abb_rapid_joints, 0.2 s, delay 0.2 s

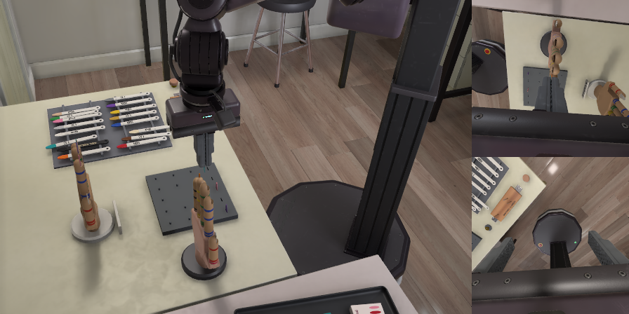R joints 155 -5 -135 97 -28 59 -161, 442 37 1143, 0 0 -100, 0 -100 0, 110. L joints 35 130 -58 97 -70 30 23, 200 650 1042, 0 0 -100, 75 66 -1, 0. Torso joints 738. Base. Camera -82 1253 1626, 26 -71 -66, -93 -37 3
T_ROB_R: MoveAbsJ [155.5,-4.7,-135.3,96.9,-27.7,59.1,-161.2], vmax, fine, tool0;
T_ROB_R: g_MoveTo 110.0;
T_ROB_L: MoveAbsJ [34.8,130.1,-58.4,96.7,-70.2,29.9,23.1], vmax, fine, tool0;
T_ROB_L: g_MoveTo 0.3;
Set_torso [738.0];
Set_base [0.0,0.0,0.0];

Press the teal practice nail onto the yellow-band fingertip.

T_ROB_L: MoveAbsJ [34.2,129.5,-58.9,95.1,-69.7,29.9,22.2], vmax, fine, tool0;
Set_base [0.1,0.1,0.0];
